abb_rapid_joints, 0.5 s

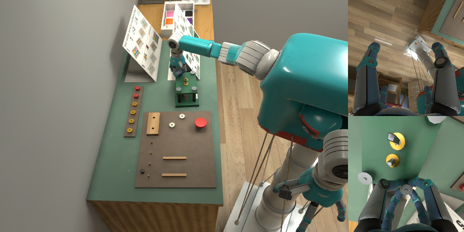R joints -45 29 75 67 49 -89 -1, -222 -718 117, -1 0 -100, 4 -100 0, 19, tips 0 -15 123, 16 0 123, 0 18 123, -17 0 123. L joints 106 25 -65 79 -74 102 -11, 418 -7 507, 0 0 -100, 0 -100 0, 126, tips 0 73 123, 73 0 123, 0 -73 123, -73 0 123. Torso joints 663. Base. Camera 782 -120 1165, -53 -35 -77, -48 87 -6
T_ROB_R: MoveAbsJ [-45.2,28.7,75.0,66.7,49.1,-88.8,-1.5], vmax, fine, tool0;
T_ROB_R: g_MoveTo 19.5;
T_ROB_R: Set_thumb [0.0,-15.4,122.6];
T_ROB_R: Set_index [15.6,0.0,122.6];
T_ROB_R: Set_middle [0.0,17.5,123.0];
T_ROB_R: Set_ring [-17.5,0.0,122.9];
T_ROB_L: MoveAbsJ [105.8,25.2,-65.1,79.2,-74.3,102.0,-11.0], vmax, fine, tool0;
T_ROB_L: g_MoveTo 126.1;
T_ROB_L: Set_thumb [0.0,72.7,123.1];
T_ROB_L: Set_index [72.8,0.0,123.1];
T_ROB_L: Set_middle [0.0,-72.8,123.1];
T_ROB_L: Set_ring [-72.8,0.0,123.1];
Set_torso [663.0];
Set_base [0.0,0.0,0.0];

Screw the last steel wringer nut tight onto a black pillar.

T_ROB_R: MoveAbsJ [-37.6,27.5,86.5,66.2,37.0,-94.6,51.7], vmax, fine, tool0;
T_ROB_R: g_MoveTo 4.7;
T_ROB_R: Set_thumb [0.0,0.6,113.7];
T_ROB_R: Set_index [-6.4,0.0,109.6];
T_ROB_R: Set_middle [1.0,-6.5,109.0];
T_ROB_R: Set_ring [6.5,0.0,108.9];
T_ROB_L: MoveAbsJ [105.6,25.3,-65.1,79.6,-74.4,101.9,-10.8], vmax, fine, tool0;
Set_torso [664.6];
Set_base [-0.1,-0.1,0.0];
